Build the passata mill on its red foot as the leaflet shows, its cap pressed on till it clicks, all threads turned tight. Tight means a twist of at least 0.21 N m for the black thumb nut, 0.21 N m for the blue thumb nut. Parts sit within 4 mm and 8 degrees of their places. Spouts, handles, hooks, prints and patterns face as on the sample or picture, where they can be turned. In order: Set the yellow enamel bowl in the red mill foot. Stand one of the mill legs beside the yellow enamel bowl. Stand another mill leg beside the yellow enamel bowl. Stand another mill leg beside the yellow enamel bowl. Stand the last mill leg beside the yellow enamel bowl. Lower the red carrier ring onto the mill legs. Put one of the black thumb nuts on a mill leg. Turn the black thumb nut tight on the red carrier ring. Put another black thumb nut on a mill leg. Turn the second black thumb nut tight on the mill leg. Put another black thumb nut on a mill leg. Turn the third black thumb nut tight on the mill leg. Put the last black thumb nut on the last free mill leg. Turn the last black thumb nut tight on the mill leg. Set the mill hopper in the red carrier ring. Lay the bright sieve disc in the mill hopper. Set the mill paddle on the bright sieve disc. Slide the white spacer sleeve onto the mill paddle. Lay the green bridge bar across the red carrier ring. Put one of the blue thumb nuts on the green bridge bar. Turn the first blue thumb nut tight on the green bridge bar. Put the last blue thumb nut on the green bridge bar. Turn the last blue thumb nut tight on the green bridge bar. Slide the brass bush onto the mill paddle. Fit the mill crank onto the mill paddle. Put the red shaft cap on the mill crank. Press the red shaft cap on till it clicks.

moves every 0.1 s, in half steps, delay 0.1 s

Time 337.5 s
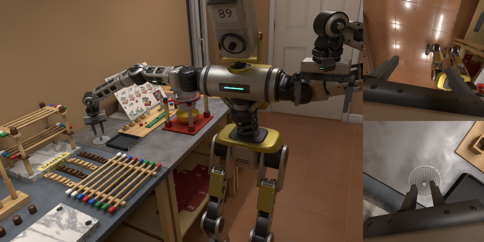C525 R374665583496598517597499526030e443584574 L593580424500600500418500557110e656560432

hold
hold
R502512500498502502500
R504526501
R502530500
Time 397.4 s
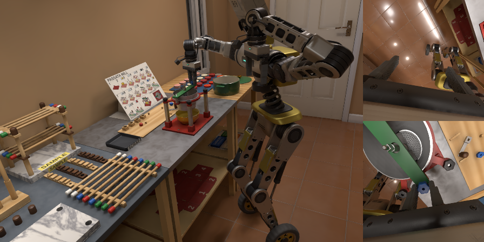C525 R508622633500600500447500585026e533578700 L567580500500600500478500598110e618560463

R500500500500608500500
R500500500500608500500
R500500500500610500500
R500500500500610500500
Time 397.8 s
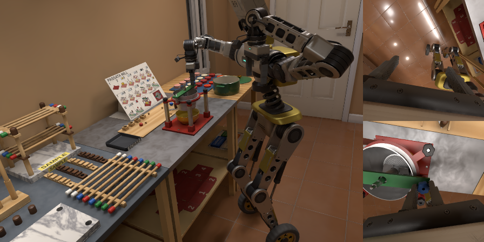C525 R508622633500600500517500599026e533577700 L567580500500600500478500598110e618560463

R500500500500608500500e502494500
R500500500500600500500
R500500500500584500500
R500500500500558500500
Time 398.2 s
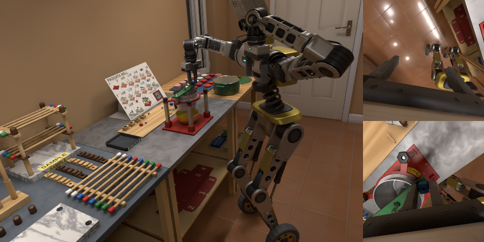C525 R508622633500600500588500547026e533577700 L567580500500600500478500598110e618560463

R500500500500526500500
hold
hold
R500500500500500500510
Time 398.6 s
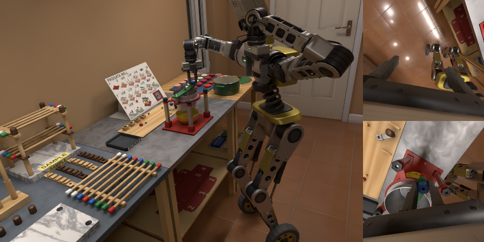C525 R508622633500600500598500522026e533577700 L567580500500600500478500598110e618560463

hold
hold
hold
R500500500500494500500
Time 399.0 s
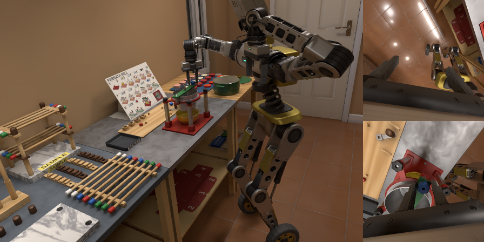C525 R508622633500600500598500522036e533577700 L567580500500600500478500598110e618560463

R500500500500464500500
R500500500500430500500
R500500500500408500500
R500500500500396500500
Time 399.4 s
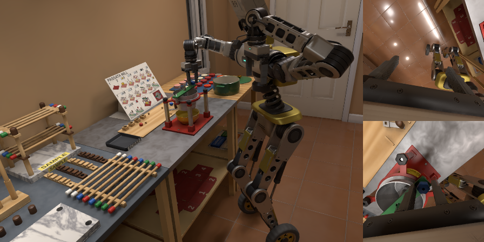C525 R508622633500600500588500548036e533577700 L567580500500600500478500598110e618560463

R500500500500392500500e500498500
R498500500500392500500
R500500500500392500500
R500500500500390500500
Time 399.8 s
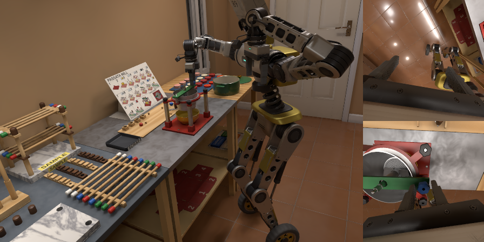C525 R508622633500600500516500599036e533577700 L567580500500600500478500598110e618560463

R500500500500390500500e502498502
R500500500500392500500
R500500500500392500500
R500500500500392500500
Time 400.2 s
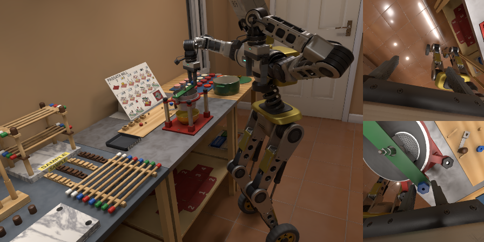C525 R508622633500600500446500584036e532577700 L567580500500600500478500598110e618560463

R500500500498390500500
R500500500498390500500
R500500500500392500500e500494498
R500500500500392500500
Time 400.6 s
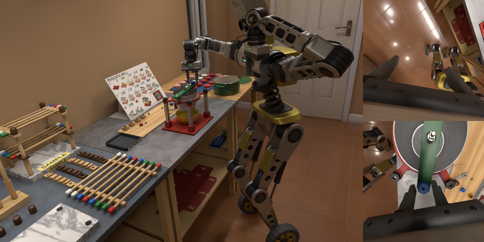C525 R508622633500600500401500516036e533578700 L567580500500600500478500598110e618560463

R500500500500392500500
R500500500500392500500
R500500500500390500500
R500500500500390500500
